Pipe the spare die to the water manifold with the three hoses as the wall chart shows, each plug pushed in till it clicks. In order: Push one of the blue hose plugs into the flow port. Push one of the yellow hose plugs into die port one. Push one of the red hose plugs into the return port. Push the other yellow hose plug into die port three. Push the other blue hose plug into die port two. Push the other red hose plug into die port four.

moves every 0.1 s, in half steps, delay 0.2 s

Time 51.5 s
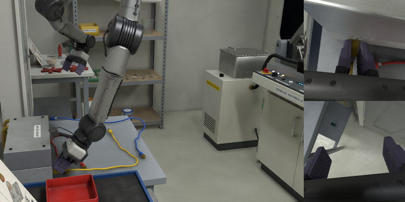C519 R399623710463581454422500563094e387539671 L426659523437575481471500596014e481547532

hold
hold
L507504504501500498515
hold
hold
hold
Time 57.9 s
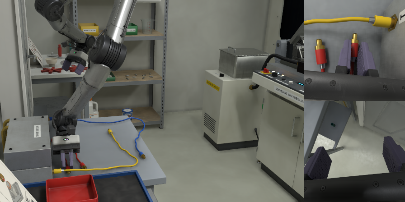C519 R398623710463581454422500563094e387539671 L432664538519569430403500474014e467565555

L497466581500520500500
L493482590500528500500e495506508
L489494592500534500500
L487498589500538500500
L489500585500538500500
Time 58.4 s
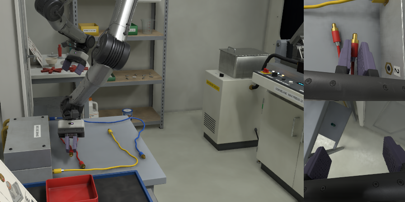C519 R398623710463581454422500563094e387539671 L431657558506570428400500492014e468565554

L487500581500536500500
L484500578500536500500
L483500572500536500500
L485500566500538500500
L483498560500538500500e478504517
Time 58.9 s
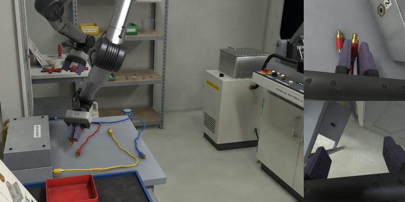C519 R398623710463581454422500563094e387539671 L427656581481570431404500527014e465569562

L482498555500536500500
L480498551500536500500
L483498550500538500500
L484498549500536500500
L483498550500536500500
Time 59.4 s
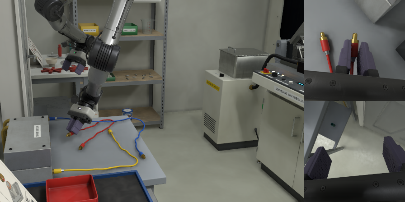C519 R398623710463581454422500563094e387539671 L422656597457569442419500559014e460569566

L483498550500538500500
L483498550501538498500
L483498550501536498500
L481498549502536501500
L476500546502536501500e471492512
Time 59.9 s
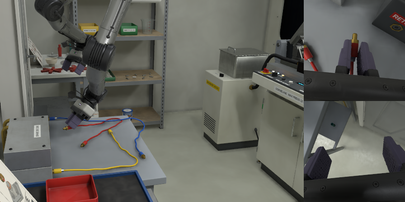C519 R398623710463581454422500563094e387539671 L417655611440570460445500584014e455569569

L462506530500532500500e465488511
L447510514500526500500
L453510504500516500500
L468506499500510500500
L484504499
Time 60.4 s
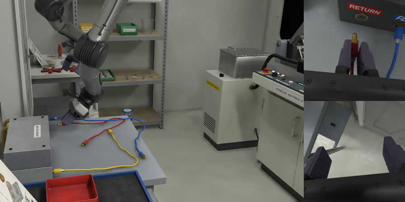C519 R398623710463581454422500563094e387539671 L406657619431569480472500596014e447567572

hold
hold
hold
L493498496
L484498492
L479498492500502500500
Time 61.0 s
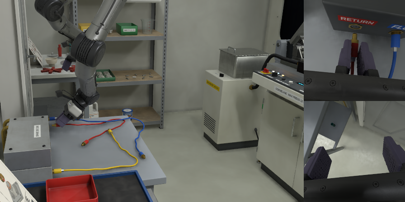C519 R398623710463581454422500563094e387539671 L404658619430569481474500597014e446566572

L482498496
L478498493499500502500
L470496491
L464494489500500504500
L461492487499500506500
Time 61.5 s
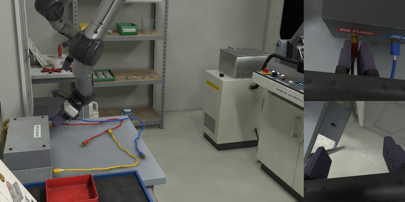C519 R399623711463581454422500563094e387539671 L399657617430569482475500597014e444565572

L461492487497500508500
hold
L478494493499500506500
L488496497498498503500
L496498500499498502500
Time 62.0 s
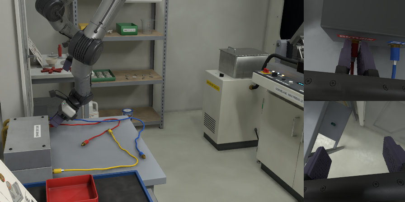C519 R399623711463581455422500563094e387539671 L398657617430570482475500597014e444565571

L503500502500500500500
L506500501
hold
hold
L505500503500500500514
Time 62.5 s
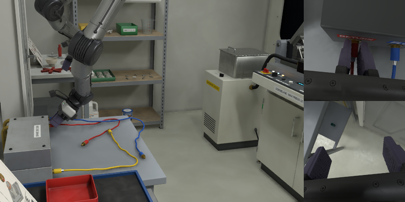C519 R398623710463581454422500563094e387539671 L398657617430569482475500597014e444565572

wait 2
L506500501501500498500
L506500501
hold
L503496502500500500504
L510484504e495492490
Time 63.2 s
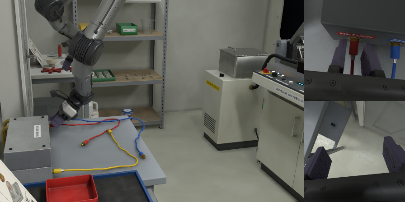C519 R398623710463581454422500563094e387539671 L398657617431570482475500597028e445565572

L520474503500506500506e495486478
L531468503500516500500
L540470504500524500505
L542476505500532500500e518486457
L541480507500536500505e526488455
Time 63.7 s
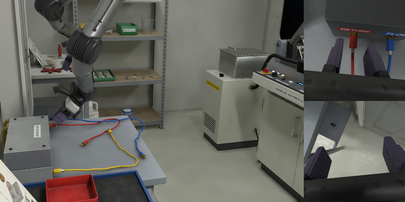C519 R398623710463581454422500563094e387539671 L404651618430570488483500598043e445561565

L543484506501536498500e535490456
L543486506501536498505e533490459
L546488505500538500500e536490461
L546490505500538500500e534490465
L547494504500536500500e525486468
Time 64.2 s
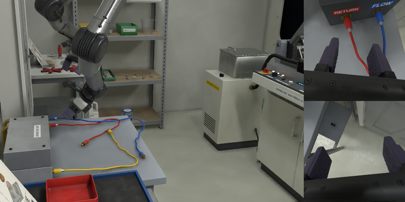C519 R398623710463581454422500563094e387539671 L416646620430570512516500599053e454558553

L547494504500536500500e528488470
L547496504498538499500e532488471
L549496505499538497500e536490473
L547498504501536498500
L550500503500536500500
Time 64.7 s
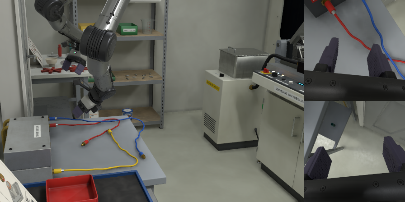C519 R398623710463581454422500563094e387539671 L429644621439571535550501586053e462555545

L550500503500536500500e519490481
L549502505501536498500e525492483
L550504503501538498500
L548506502500538500500
L549508500498536499500e513496491
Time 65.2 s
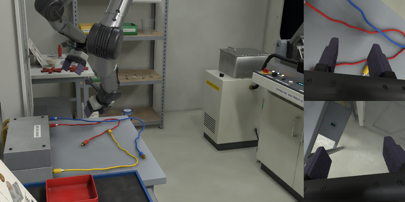C519 R398623710463581454422500563094e387539671 L443644622455572554577500564053e467552540

L551512501498534499500e522502495
L549516500500530500500e519506500
L536520499500520500500e518508504
L524524499e524514508
L514520500500502500500
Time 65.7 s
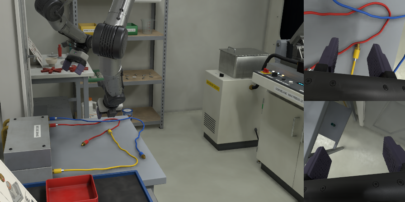C519 R398623710463581454422500563094e387539671 L456648622474572564593500537053e471553539

hold
hold
hold
hold
L499512502500500500472
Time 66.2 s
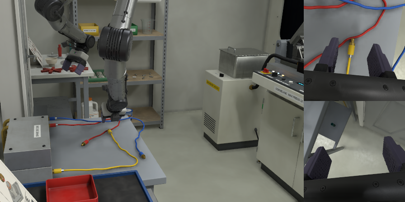C519 R398623710463581454422500563094e387539671 L459651622475572565594500535053e474555540

L498526503500502500500
L500540504e533526523
L499548502500502500500
L500544500500502500500
L498534499
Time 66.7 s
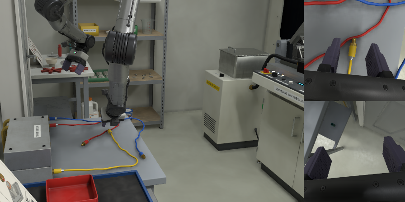C519 R399623710463581454422500563094e387539671 L459659623477572565594500534038e478560545

L497528498
L503524499
L500514500
hold
hold
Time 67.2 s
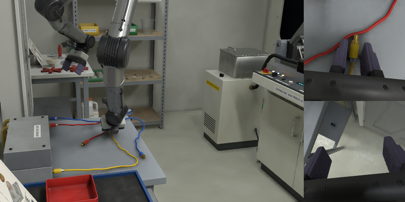C519 R398623710463581454422500563094e387539671 L459666623477572566594500533025e471563550

L501500498500500500474
hold
hold
hold
hold
hold
